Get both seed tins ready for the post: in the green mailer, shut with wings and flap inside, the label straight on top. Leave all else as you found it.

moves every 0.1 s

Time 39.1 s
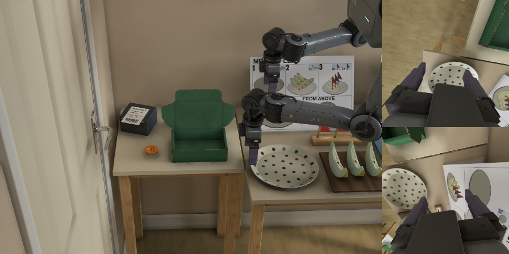C537 R574777683500600500497500600094e654724703 L550795608500600500497500600094e627729563

R500500500500500500460 L500500500500500500490
R493498495500500501460 L495495494500501501500
R481495488500500502460 L486487484500502504500
R469493481499500503500e480507488 L477480474501503506500
R462491477499500504460e479508479 L472475468501504507500
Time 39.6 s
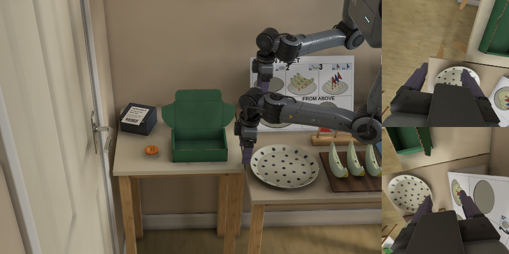C537 R564775677497600499497500600063e648726701 L543789600494600501501499600084e627729560

R460490474499500505466e473507481 L471473466500505508500
R459489474499500506500e467505485 L470473466500505508500
R459489474498500505500e465504484 L469473466501505508500
R459490474498500505500 L470472466501505508500
R459490474499500505500 L471472467501505508500
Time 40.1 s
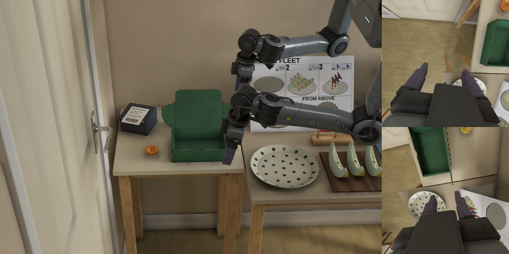C537 R543770665488599497497502600046e630729692 L527775583480598504510498599084e625729558

R459490474499500505500 L471473467501504508500
R458489475499500505500 L470473466500504508500
R459489474499500505500 L470472466500505508500
R459489474499500506500 L470472466501505508500
R459490474499500506500 L471473467501504508500
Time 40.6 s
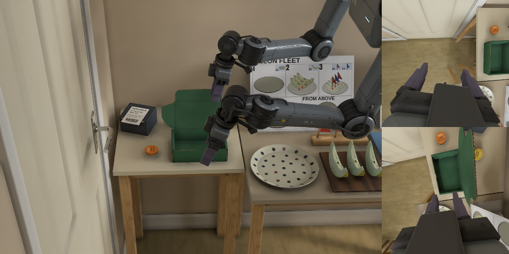C537 R517763649478597496497503600036e611726678 L509758562464593509521499598084e617726563

R459490475499500505500 L475476471500504507500
R460489475499500505500 L479480476500503506500
R465490478499500505500 L487488486500502504500
R473493482499500504500 L495496495
R484496490 L500500499
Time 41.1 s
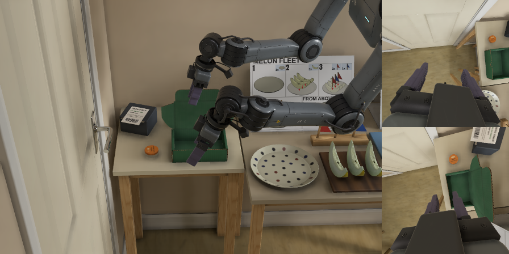C537 R498759637470595494496505600036e598719664 L501750554458590511525500597084e608723565

R494498496
hold
hold
hold
hold
R499501501
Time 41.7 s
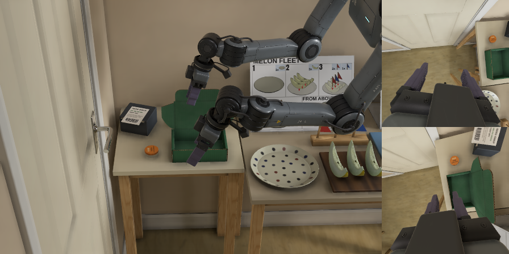C537 R498758637470595494497505600036e597719663 L501751554458590511525500597084e608724565

R500504500e500503497 L500503500e500504500
R500509500e500508498 L500509500e500509500
R500514500e500515500 L501515500e500515500
R500519500e500519500 L500519500e500519500
R500524500e502521498 L500524500e501521499
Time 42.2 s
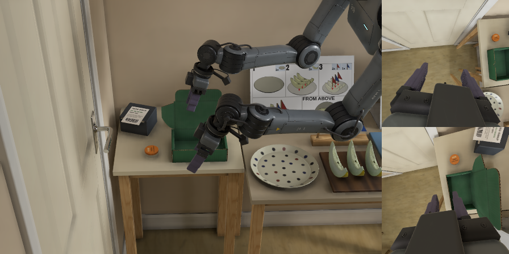C537 R497766637470595494497505600036e597724662 L501758554458590511525500597084e608730564

R500525500e502521497 L500525500e502521498
R501522500e501520499 L500522500e501521499
R500519500e501520500 L500519500e500520500
R499519500e501520500 L500519501e500520500
R500520500e501520500 L500520500e500520500
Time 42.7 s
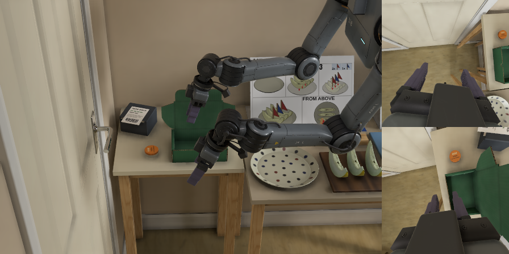C537 R497779637470595494497505600036e597736662 L501771554458590511525500597084e609741564

R500520500e501520499 L500521500e500520500
R500519500e500520500 L500519500e500520501
R500519500e500520500 L500518500e500520501
R500519500e500520500 L500519500e500520500
R500520500e501520500 L500521500e500520499
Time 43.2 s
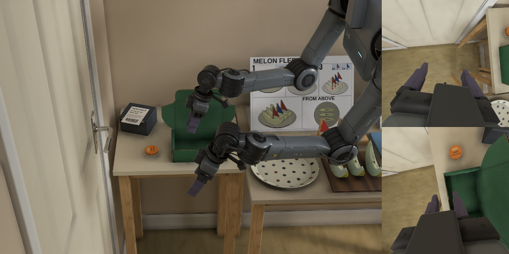C537 R498790637470595494497505600036e597747662 L501782554458590511525500597084e609752564

R500519500e500520500 L500520500e500520500
R500520500e500520500 L500520500e500520500
R500520500e501520500 L500519500e500520500
R500519500e500520500 L500518500e500519500
R500516500e499520501 L500516500e499519501
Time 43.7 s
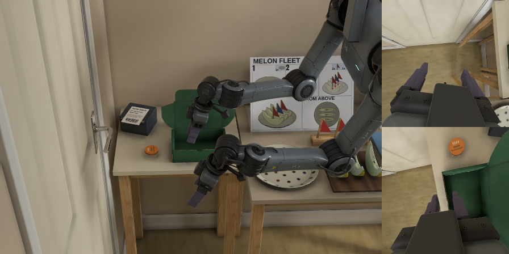C537 R498800637470595494497505600036e597758662 L501792554458590511525500597084e609763564

R500512500e498519503 L500512500e498518503
R500507500e499511502 L500507500e499511502
hold
R499500500 L499500500
hold
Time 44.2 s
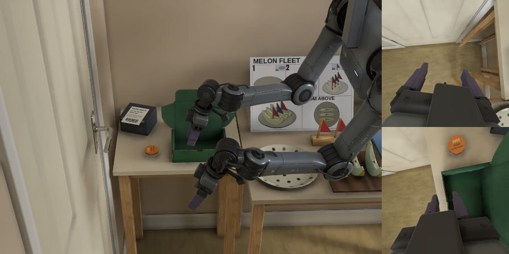C537 R497803637470595494497505600036e596763663 L501795554458590511525500597084e608768565

hold
hold
R498512500501500496500
R496523500502501492500
R496526500502501491500
R498526501502500491500
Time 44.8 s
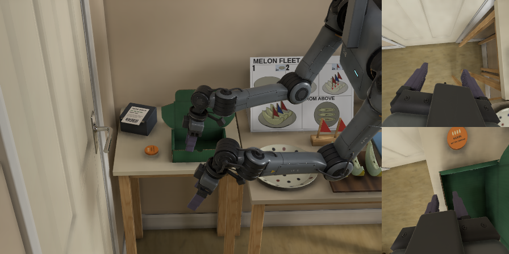C537 R496811637479598497498503600036e592759660 L501795554458590511525500597084e608768565

R500523500502500492500
R500518500502500493500
R500510500
R500503500501500499500
hold
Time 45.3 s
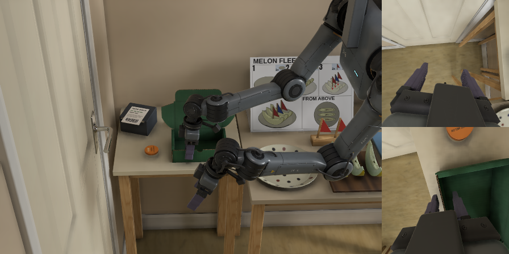C537 R496819637490599500498500600036e586755657 L501795554458590511525500597084e608768565

hold
R500499500500500500464
hold
R500500500
hold
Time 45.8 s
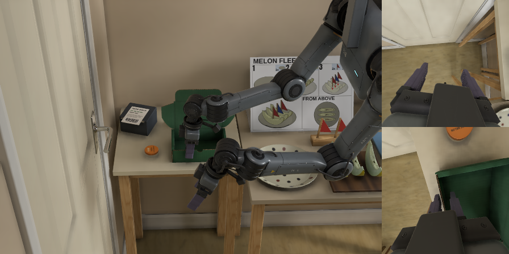C537 R496819637490599500498500600018e586755657 L501795554458590511525500597084e608768565

hold
hold
R500500501
R503500506500503500500
R506500513500508500500
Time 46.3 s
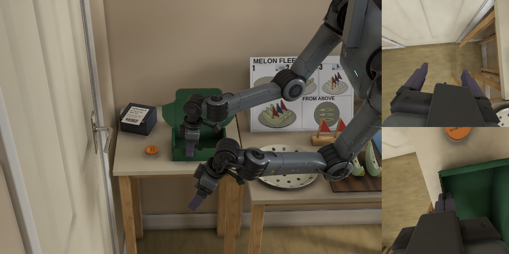C537 R497819638490599500500500600006e587756658 L501795554458590511525500597084e608768565

R510501521500513500500
R513501527500516500500
R514500530500517500500
R514500531500517500500
R515501531500517500500
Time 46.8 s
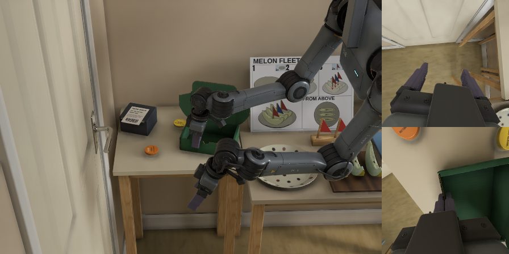C537 R504819653490599503529500596006e593762666 L501795554458590511525500597084e608768565

R515501530500516500500
R513501524500513499500
R509501517500510499518
R504500509
hold
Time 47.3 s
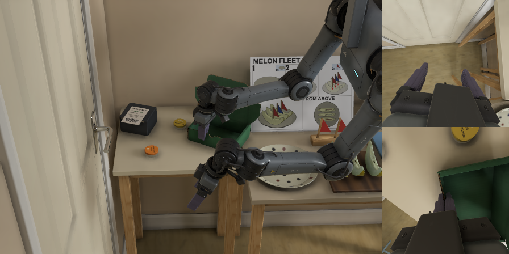C537 R510819664491599505549501587006e597765673 L501795554458590511525500597084e608768565

hold
hold
R500500500500501500500
R500498500
R500488500
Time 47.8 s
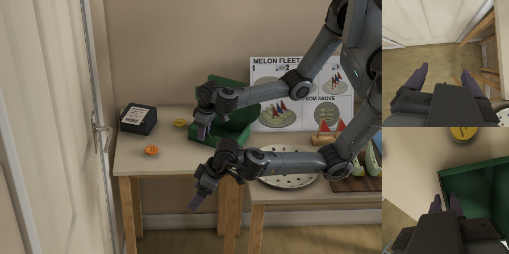C537 R510819664491599505549500587024e597765674 L501795554458590511525500597084e608768565

R499477500500500502518 L498501500
R496471498500499507500 L487506499
R493470494500500511500 L475513498500501500500
R492474491499500514500 L465517497500502501500
R492479491499500515500 L460519497500502501500
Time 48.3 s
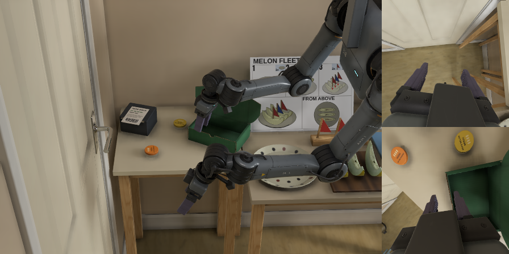C537 R507804662475597504548508587042e599766681 L491800553458590511526500596084e601765559

R494484494499500512500 L466518497
R495488496500500509500 L474513498500501500500
R497493498500500505500 L486507499
hold
hold
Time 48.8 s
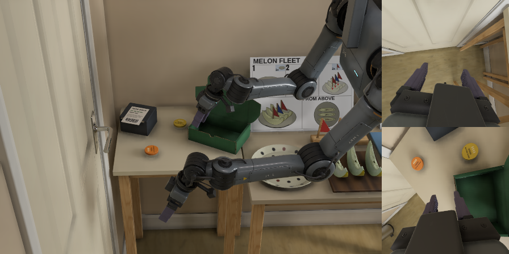C537 R505798660462592504547516587042e602768679 L479806552458590512528500596084e591760554

hold
hold
R500499499
R499496497500498500500
R498492494499496501500
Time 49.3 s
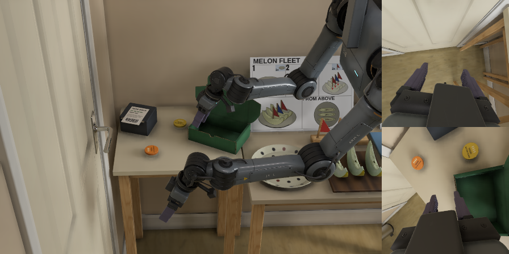C537 R505798659462592503546516588042e602767679 L479806552458590512528500596084e591760554

R498488491498495502500e504502498
R499485488498493502500e506503501
R501481487499492502500e506503502
R502477486499491503500e507502500
R503475486499490504500e508503498
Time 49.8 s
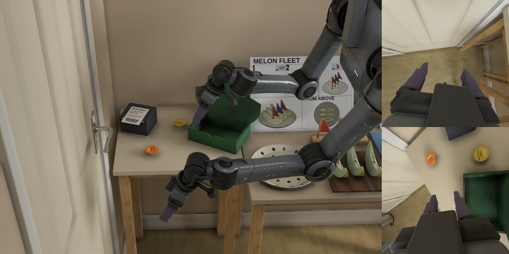C537 R505788653458591496532520593042e605768680 L479806552458590512528500596084e591759554

R507474487500489504500e509504498 L500500500
R510472489501489504500e509504499
R511471493503490504500e509503499
R513472495504490505500e509503500
R515474498505491505500e509503500
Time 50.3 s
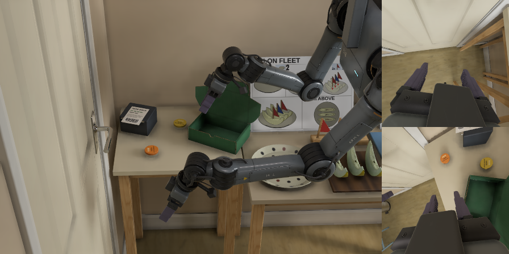C537 R510772647452587490512517598042e609770680 L479806552458590512528500596084e591760554

R516476500506493505500e509503499
R515478502506494505500e508502499
R514481504507495505500e507502500
R512484506506496505500e506502500
R511487506505497504500e505502499
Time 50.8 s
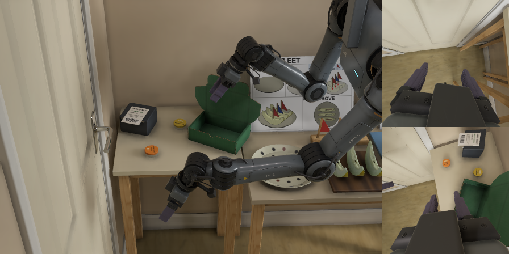C537 R518761649444583495500506600042e613771680 L479806552458590512528500596084e591760554

R509489504505498503500e504501499
R506493503504498503500e503500500
R503496502
hold
hold
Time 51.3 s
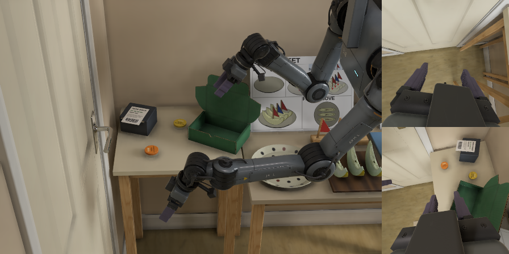C537 R521757651441581498497500600042e615772680 L479806552458590512528500596084e591760554

hold
B500501497
B501503489
B502507476
B503511464
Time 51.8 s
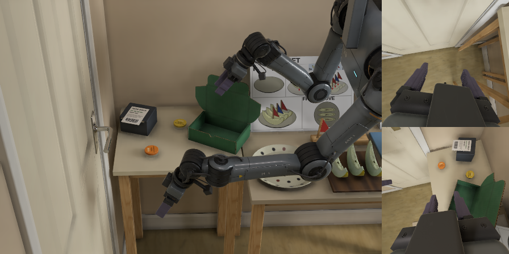C537 R523757655441581501502500600042e617772680 L476806559459590514533500594084e589760555

B504514453
B506516444
B507519436
B507520430
B507521427
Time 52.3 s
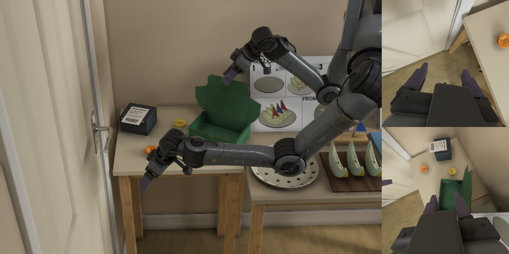C537 R531757673443581515526500597042e628772676 L463806591463590524554500584084e572760560

B507522425
B507521426
B507520430
B506519435
B506517441
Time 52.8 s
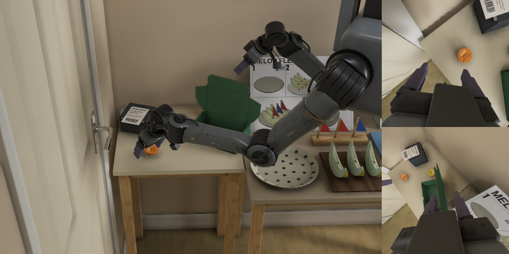C537 R546757692449581530551500586042e640772667 L458806631471590533575500566084e555760571

B505515450
B504512460
B502508471
B501504484
hold
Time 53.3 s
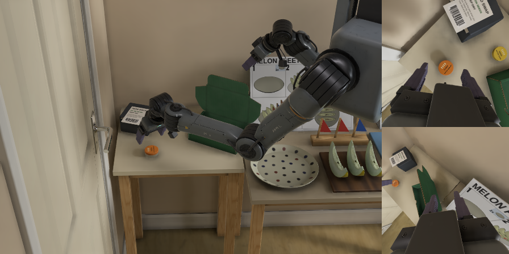C537 R554757698453581536561500580042e645772662 L460806648475590536582500557084e548760579

hold
hold
hold
hold
L500514503
L499527506
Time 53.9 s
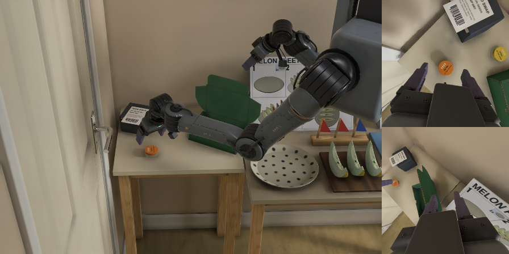C537 R554757698453581535560500580042e645772662 L459809648475590536582500557084e547759579

L499533506
L498532506
L498528504
L498521503
L499512501
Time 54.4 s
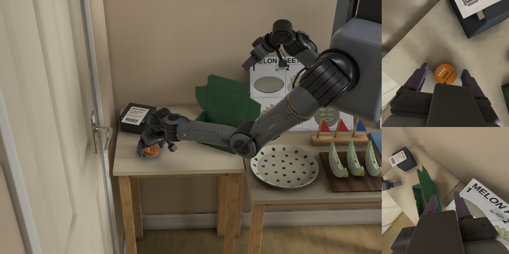C537 R554757698453581536560500580042e645772662 L459825651475590536582500557084e543757579

L500503500
hold
hold
L500500501500500500460
L500500501500500500460
L500500500500500500460
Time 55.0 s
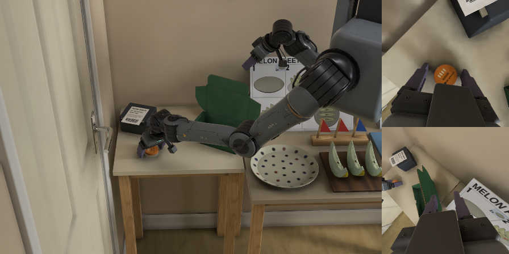C537 R554757698453581535560500580042e645772662 L459826651475590536582500557074e543756580

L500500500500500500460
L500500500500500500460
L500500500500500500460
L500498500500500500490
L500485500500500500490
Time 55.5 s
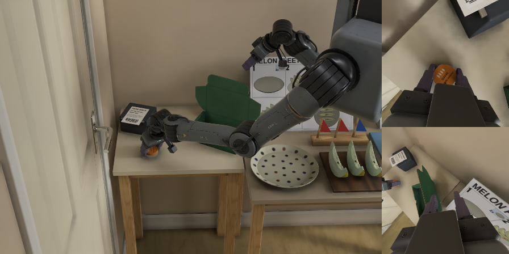C537 R554757698453581535560500580042e645772662 L459825651475590536582500557051e543757579

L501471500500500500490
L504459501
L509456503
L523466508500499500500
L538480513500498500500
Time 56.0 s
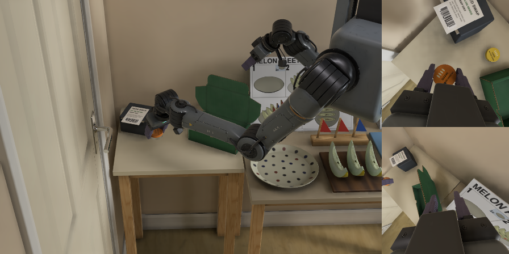C537 R553757698453581535560500580042e645772662 L466804654474590536581500558051e550760580

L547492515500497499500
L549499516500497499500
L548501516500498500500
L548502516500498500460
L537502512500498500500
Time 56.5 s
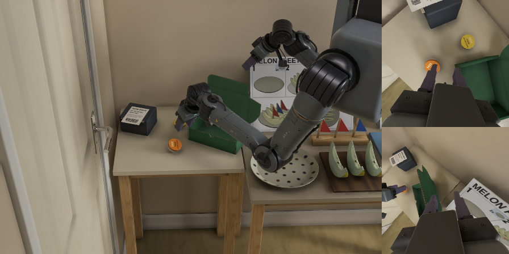C537 R554757698453581535560500580042e645772662 L493804662473590534578500562041e563768574

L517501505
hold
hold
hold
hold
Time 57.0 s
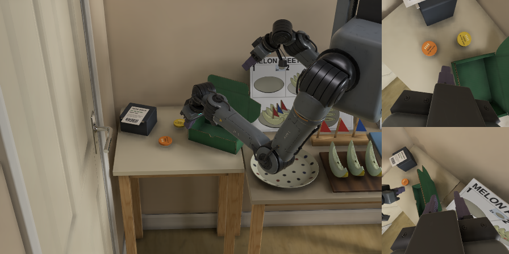C537 R554757698453581535560500580042e645772662 L495804662472590534578500562000e565768573

L488502500500501500540
L473503500500502500540
L463504501500503500540
L460505501500504500540
L465504500500504500540
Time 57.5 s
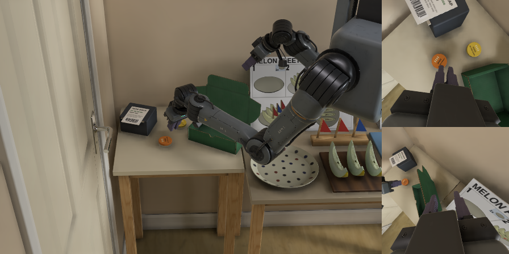C537 R554757698453581536560500580042e645772662 L478806663475590536581500558018e557764579

L474502500500503500540
L487501499500501500540
L496501499500500500540
L500501499500500500530
L500500500
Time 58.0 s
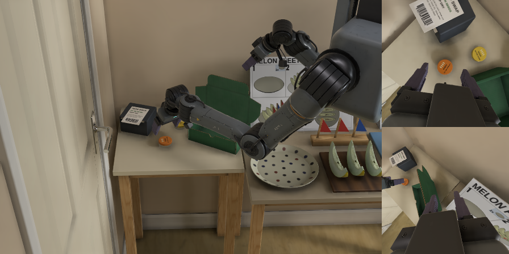C537 R554757698453581536560500580042e645772662 L473807663476590536583500556082e552761582

hold
L500502501
L499513502
L498525504
L498531506
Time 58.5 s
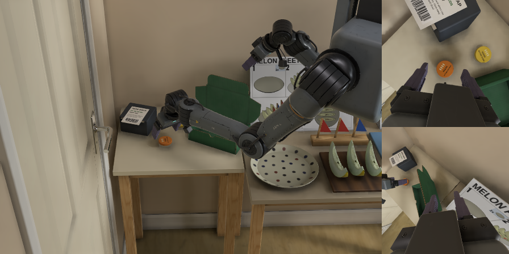C537 R554757698453581535560500580042e645772662 L473813664476590536582500557084e551760582

L498531506
L498527504
L499521503
L500511501
hold
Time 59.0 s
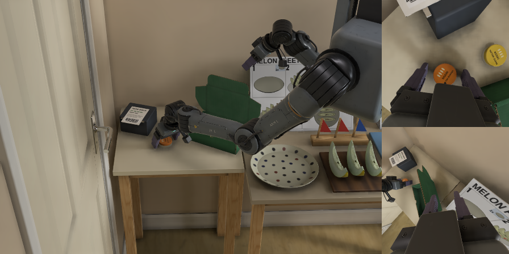C537 R554757698453581536560500580042e645772662 L472825666475590536582500557084e548757584

L500500500
hold
L500500500500500500460
L500500500500500500460
L500500500500500500460
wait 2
